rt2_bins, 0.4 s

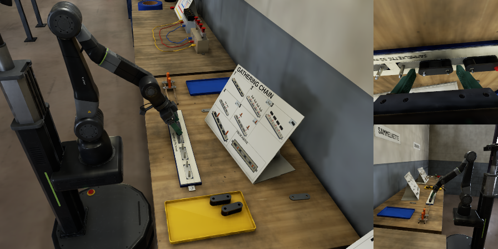R 435 -51 45, 48 0 -88, 0 100 0, 87. Base. Camera 301 -1015 793, 14 78 -61, 98 -17 0

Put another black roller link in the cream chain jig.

0 128 128 136 128 128 127 58 128 128 128
